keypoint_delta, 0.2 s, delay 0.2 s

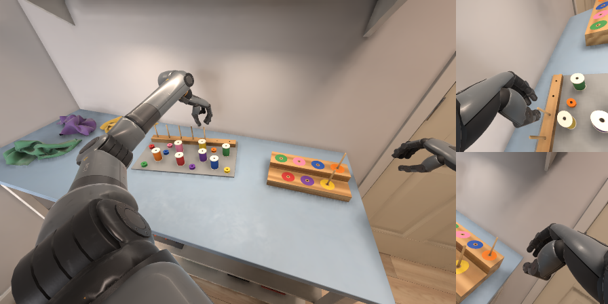R 526 367 396, -18 87 47, 7 -46 88, 23, tips 17 27 123, 25 66 125, 6 66 125, -14 67 121. L -113 415 706, 0 100 -1, -80 -1 -60, 20, tips 17 -29 123, 25 -65 125, 6 -65 124, -13 -40 66. Base. Head 41 40. Camera 547, 0 64 77, 100 0 0

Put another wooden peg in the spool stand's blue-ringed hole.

R500500500500502496500498504t500500500i500500500m500500500r499500500 L501518500496500498503501503t500500500i500500500m500500501r500500500 B500500500 E500500
